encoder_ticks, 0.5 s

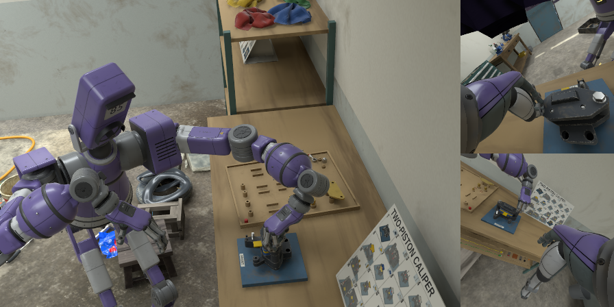R joints 129 42 -65 111 -89 82 -156, 481 -55 1089, 0 1 -100, 67 74 1, 96, tips 15 -12 123, 21 106 124, 4 106 125, -13 107 122. L joints -51 136 77 44 141 -93 -97, 582 301 940, -1 -8 -100, 13 99 -8, 4, tips 17 -38 124, 23 -57 126, 5 -57 125, -10 -43 56. Torso joints 344. Base. Camera 1479 -371 2014, -71 43 -55, 56 83 -7
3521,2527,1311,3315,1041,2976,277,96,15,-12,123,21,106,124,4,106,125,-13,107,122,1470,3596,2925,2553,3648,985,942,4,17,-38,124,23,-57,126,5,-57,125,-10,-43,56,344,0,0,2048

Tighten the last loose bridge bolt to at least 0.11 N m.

3521,2528,1311,3315,1041,2976,277,96,15,-12,123,21,106,124,4,106,125,-13,107,122,1478,3593,2923,2566,3646,994,964,0,18,-38,124,23,-58,126,5,-58,125,-10,-43,56,344,0,0,2048
